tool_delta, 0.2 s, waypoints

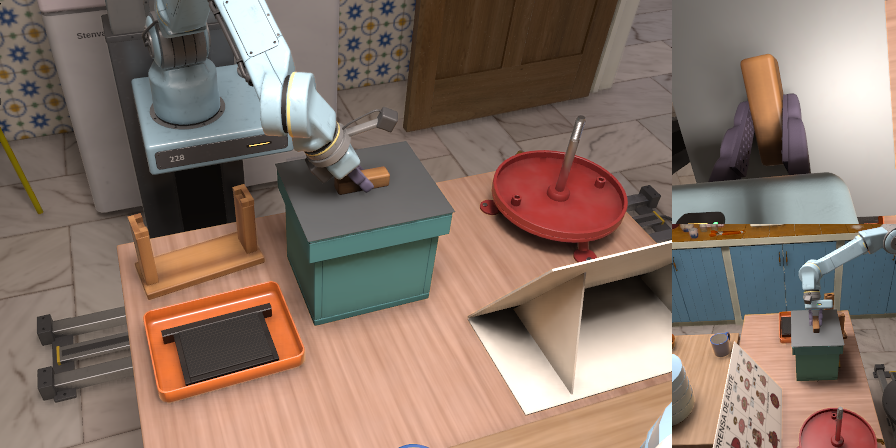R 57 656 821, 56 81 17, 31 -2 -95, 25. Base. Camera 878, 1 67 74, 100 -2 0

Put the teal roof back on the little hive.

R496499503501500500477 B500500500
